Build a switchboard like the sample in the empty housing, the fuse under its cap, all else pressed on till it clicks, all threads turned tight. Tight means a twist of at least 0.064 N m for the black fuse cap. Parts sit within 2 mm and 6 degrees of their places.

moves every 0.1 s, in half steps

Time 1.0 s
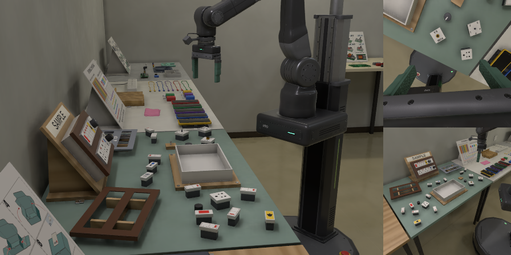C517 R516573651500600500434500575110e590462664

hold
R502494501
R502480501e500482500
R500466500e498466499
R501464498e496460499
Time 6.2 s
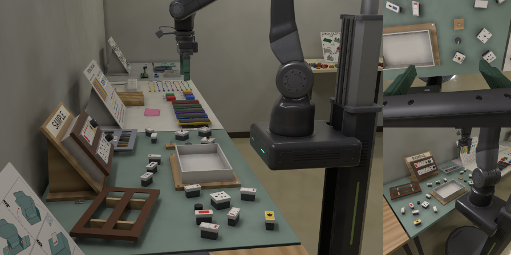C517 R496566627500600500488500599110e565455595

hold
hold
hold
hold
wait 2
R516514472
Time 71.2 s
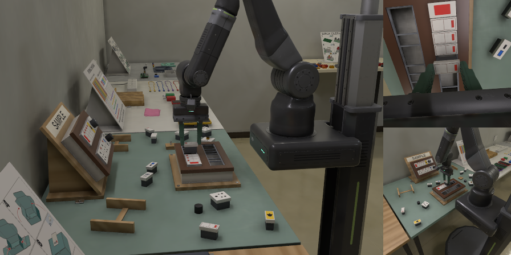C517 R501613580500600500401500488044e532468573

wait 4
R502500498
hold
hold
hold
R500508502
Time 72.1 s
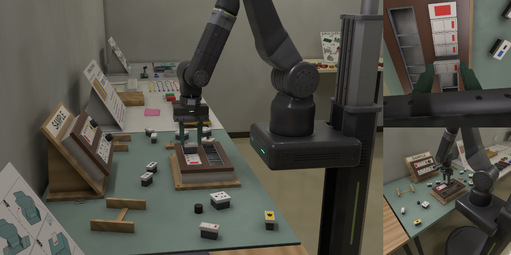C517 R501614580500600500401500488044e532468573

R500518502
R502524502
R502522500
R502512500
hold
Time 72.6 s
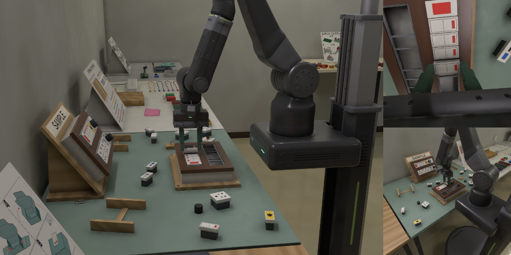C517 R501618580500600500401500488044e527471572

hold
R502512500
R502522500
R502526500
R500524500
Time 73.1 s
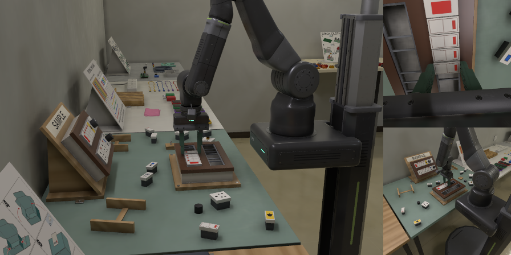C517 R501622580500600500401500488044e524474571

R500522500
hold
R502506500
R502498500
hold
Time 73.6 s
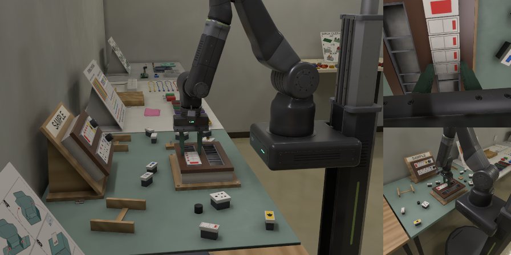C517 R501622580500600500401500488044e523474571

R502496500
hold
hold
R502496500500500500510
R502496500500500500509
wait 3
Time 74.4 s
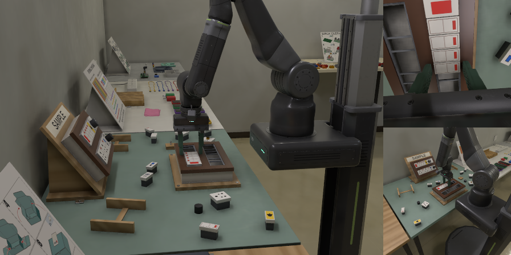C517 R501622580500600500401500488053e524474571

R500500500
R500494500
R502482500
R515472478500490500500
R535474440500472500500
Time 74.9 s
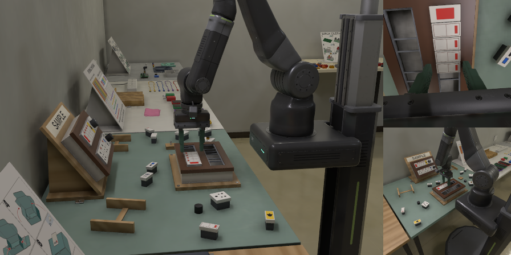C517 R503618577500600500402500483053e528472570

R554482406500458500500
R562492391500450500500
R564496385500446500500
R564500383500446500500
R566500383498446500500
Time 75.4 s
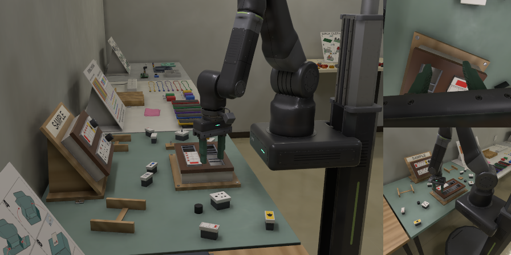C517 R519616547499600501420500440053e543469552

R564500383498446498500
R564500385498446498500
R564500383498446498500
R564500383498446500500
R564500383498446500500
